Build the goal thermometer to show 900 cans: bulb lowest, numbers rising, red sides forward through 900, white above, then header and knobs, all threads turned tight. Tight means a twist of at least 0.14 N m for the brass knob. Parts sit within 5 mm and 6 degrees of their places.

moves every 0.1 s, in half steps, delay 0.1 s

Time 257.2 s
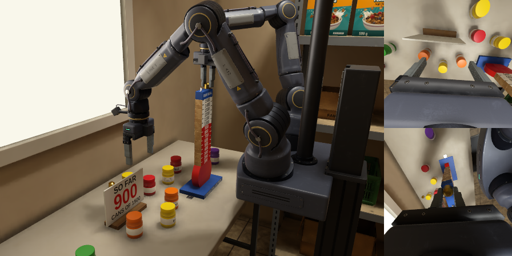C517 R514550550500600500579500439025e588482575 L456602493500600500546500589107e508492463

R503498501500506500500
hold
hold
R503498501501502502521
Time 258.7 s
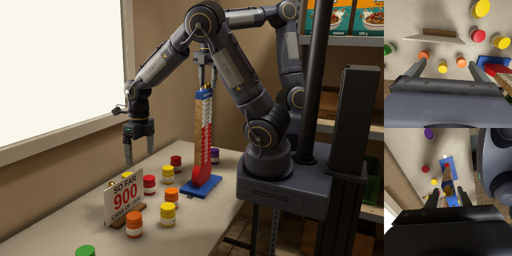C517 R514550551500600500577500436046e588482575 L456602493500600500546500589107e508492463

R524450520 L475512533500500500460
R542444534500496500500 L465518549501500502500
R555448550500480500500 L451526566502500504460
R564456559500458500500 L440534580502500505460
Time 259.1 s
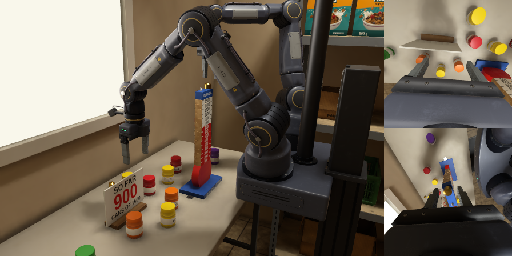C517 R519541555500600500578500437046e594482576 L451605500500600500546500589087e502496469

R567466560500440500500 L430542589503500507473
R565474556502428499500 L428546592504500509500
R562480555502424499500 L429552589504500509500
R563482557502424499500 L428560589506500508500
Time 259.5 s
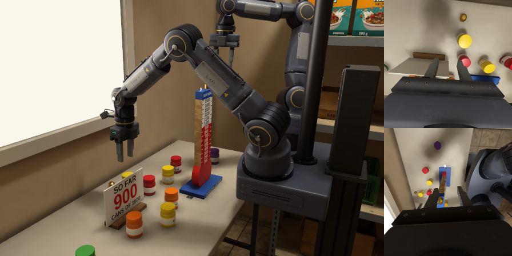C517 R532534567499600500596501472046e609483579 L437614518496600502546500589046e492508482

R561484553500430500500 L433568581505500506500
R554488546499442498500 L443572568503500507500
R540492535501464497500 L457572550
R525496522502484499500 L471564533
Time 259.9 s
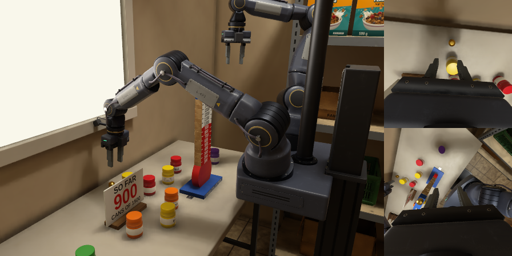C517 R544530578499600499598501522046e622485579 L423628535492600504546500589046e483528495

R512496508 L483548516
L494534505
L498516501
hold
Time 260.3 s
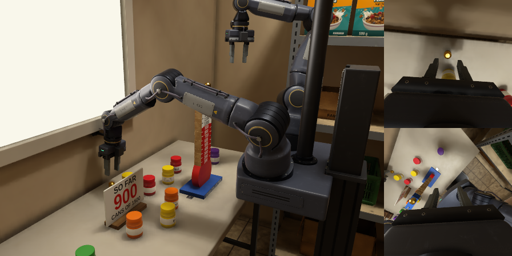C517 R547530581500600500596500528046e624486578 L418639540491599505546500589046e480541499

hold
L502498499
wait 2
R501500497 L501498497
R500500496
hold
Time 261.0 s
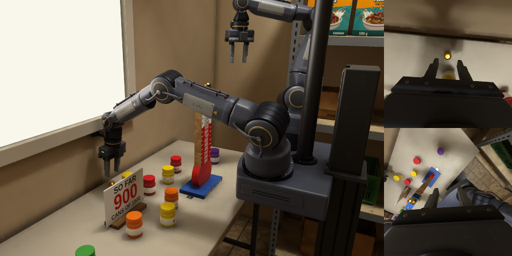C517 R547530581500600500596500528046e624485578 L418640540491599505546500589046e480542499

hold
hold
L499514498
L497532499
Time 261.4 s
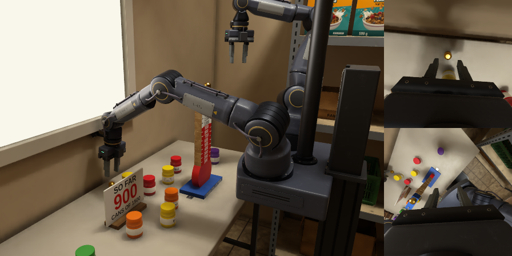C517 R547530581500600500596500528046e624485578 L418640540491599505546500589046e480542499

L497548499
L496552502
L498546501
L498534501
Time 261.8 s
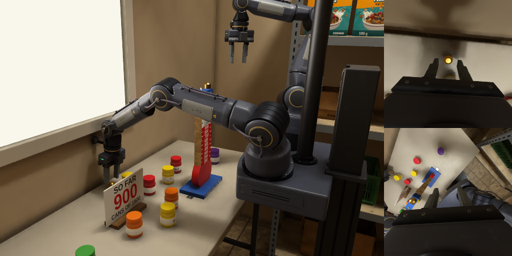C517 R547530581500600500596500528046e624485578 L417649540491599505546500589046e479549500

L500516500
hold
hold
L501498497500500500476
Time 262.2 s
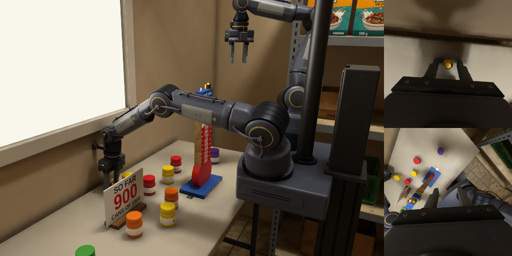C517 R547530581500600500596500528046e624485578 L417653540491599505546500589046e478554501

hold
hold
hold
hold
hold
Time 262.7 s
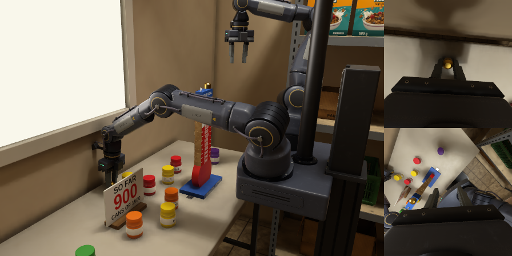C517 R547530581500600500596500528046e624485578 L417653540491599505546500589025e478554501

hold
L502498499501500502495
hold
hold
hold
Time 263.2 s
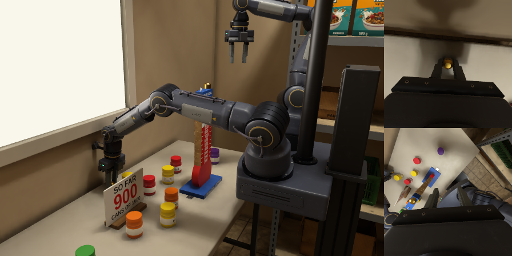C517 R547530581500600500596500528046e624485578 L417653540490599505546500589025e478553501

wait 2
L502488499
L502476499
L502454499
L508434499
L513408499500494500500
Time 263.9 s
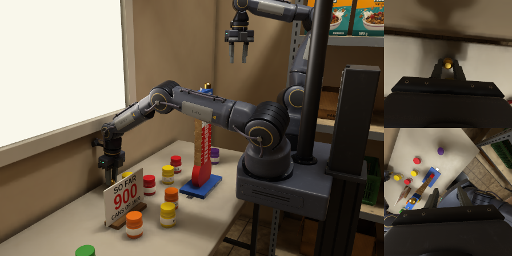C517 R547530581500600500596500528046e624485578 L417649540490599505546500589025e479549500

L521392497499482498500
L530380498499464498500
L539376498500448500500
L547376496500438500500
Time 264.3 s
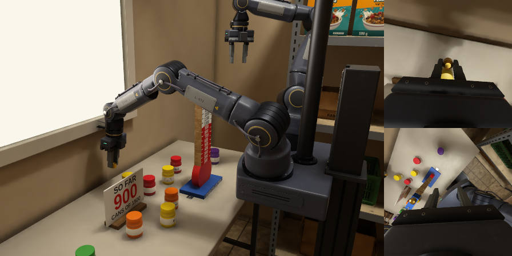C517 R547530581500600500596500528046e624485578 L421627540490599504533500594025e484531499

L555380495500432500500
L562386496499432498500
L568386495500430500500
L574386495500430500500
